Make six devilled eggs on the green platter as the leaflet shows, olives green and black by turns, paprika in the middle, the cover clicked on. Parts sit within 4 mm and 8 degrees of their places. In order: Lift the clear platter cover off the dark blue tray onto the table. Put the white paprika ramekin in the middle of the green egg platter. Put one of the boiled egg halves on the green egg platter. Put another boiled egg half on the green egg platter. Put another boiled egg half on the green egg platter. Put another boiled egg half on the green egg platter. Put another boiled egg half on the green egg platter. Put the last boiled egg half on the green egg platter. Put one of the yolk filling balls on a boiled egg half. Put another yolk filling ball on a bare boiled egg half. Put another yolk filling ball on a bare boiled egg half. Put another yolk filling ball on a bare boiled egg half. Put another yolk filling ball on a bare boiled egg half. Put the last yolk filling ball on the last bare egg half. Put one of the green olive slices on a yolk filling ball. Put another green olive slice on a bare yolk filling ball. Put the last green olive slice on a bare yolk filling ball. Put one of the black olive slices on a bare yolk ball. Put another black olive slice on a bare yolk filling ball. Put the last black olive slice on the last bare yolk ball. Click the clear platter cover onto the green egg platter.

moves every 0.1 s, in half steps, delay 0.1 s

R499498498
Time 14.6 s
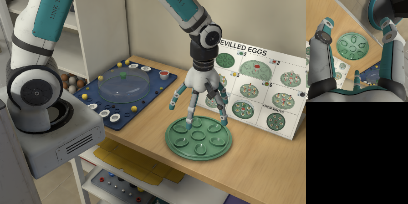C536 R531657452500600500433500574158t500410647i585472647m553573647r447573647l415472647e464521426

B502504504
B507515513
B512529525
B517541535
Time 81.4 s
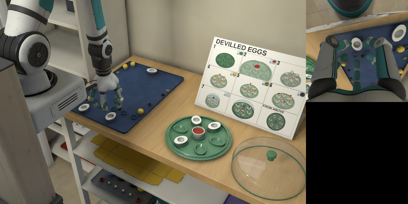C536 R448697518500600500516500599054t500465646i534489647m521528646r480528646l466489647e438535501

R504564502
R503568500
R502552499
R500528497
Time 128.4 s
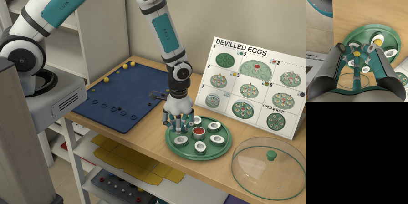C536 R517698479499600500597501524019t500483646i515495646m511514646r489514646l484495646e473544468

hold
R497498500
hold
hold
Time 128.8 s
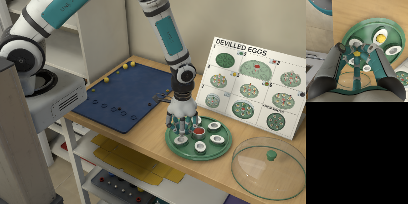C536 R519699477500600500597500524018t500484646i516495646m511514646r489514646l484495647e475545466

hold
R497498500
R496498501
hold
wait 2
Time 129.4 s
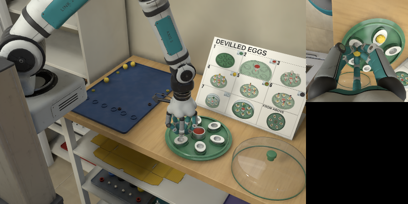C536 R518699477500600500597500524018t500484646i516495646m511514646r489514646l484495647e475545467

R499518498
R497536497
R496536498
R497522500t500502499i498501499m498498498
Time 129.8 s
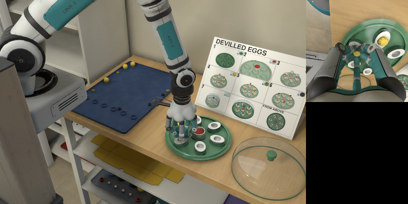C536 R518703477500600500597500524018t500484646i516495646m511514646r489514646l484495647e477548467

R499510498502500499500t500501500i499500500m499499500r501499500l501500500
R499502498t500499500i501500500m500501500r500501500l499500500
Rr499501500
Rt500499500i501500500m501501500l499500500
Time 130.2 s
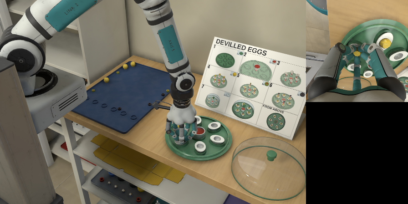C536 R518707477500600500597500524020t500483646i516494647m511515647r489515647l483495647e479550467

Rt500499500i501500500r499501500l499500500
Rt500497500i503499500m502503500r498503500l497499500
Rt500495500i505498500m502503500r497504500l493498500
Rt500495500i505498500m502503500r498503500l494498500
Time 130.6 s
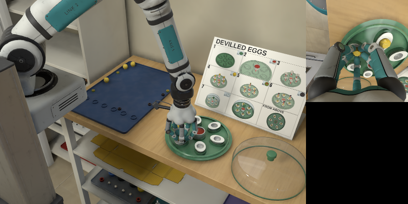C536 R518707477500600500597500524023t500481646i517494646m512516647r488516646l482494647e479551467

Ri504499500l497499500
hold
hold
R496476501
R488454505
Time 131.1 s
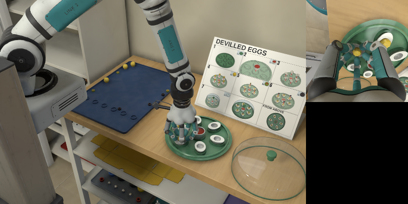C536 R518707477500600500597500524031t500477646i522493646m514519647r486519646l477493647e479551467

R462446520500496500500
R434454539500490500500
R417466550500484500500
R412478554500480500500
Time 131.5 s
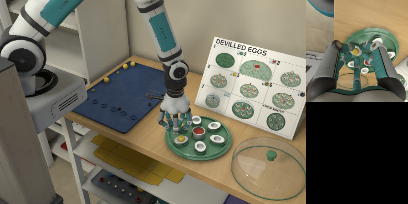C536 R511697482500600500596500527031t500477646i523493646m514519647r486519646l477493647e471541470

R409486554500476500500
R409490554501472502500
R409494554501470502500
R409496554501472502500
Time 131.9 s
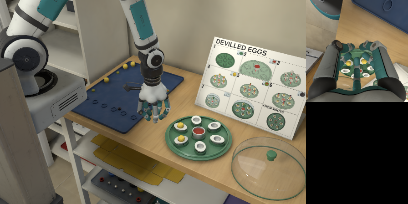C536 R492693494501600500590500544031t500477646i523493646m514519647r486519646l477493647e461535478

R409498554500472500500
R408498552500472500500
R409498554501472502500
R409498554501470502500
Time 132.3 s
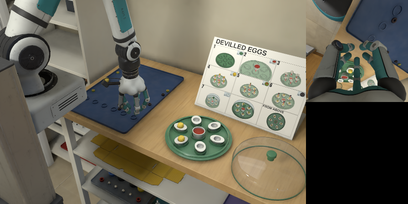C536 R472693507501600499578500562031t500477646i523493646m514519647r486519646l477493647e450533488

R412500554501470502500
R411500552501472502500
R409500554501472502500
R409498554501472502500
